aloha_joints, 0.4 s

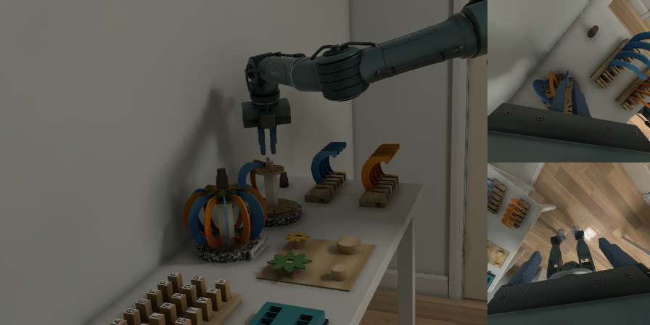R joints 113 29 -81 111 -64 100 -94, 345 -72 406, 0 0 -100, 0 -100 0, 110. L joints 58 63 -57 71 82 -75 -20, 536 471 154, 23 -11 -97, -40 -92 1, 13. Torso joints 465. Base. Camera -688 1134 518, 87 -42 -27, -46 -89 -8
[1.012, 1.103, -1.003, 1.246, 1.424, -1.307, -0.350, 0.12, 1.968, 0.513, -1.418, 1.944, -1.114, 1.753, -1.640, 1.00, 0.465, 0.000, 0.000, 0.000]

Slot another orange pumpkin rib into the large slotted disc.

[0.964, 1.192, -1.009, 1.678, 1.280, -1.347, 0.365, 0.12, 1.968, 0.513, -1.419, 1.944, -1.115, 1.754, -1.640, 1.00, 0.465, 0.000, 0.000, 0.000]
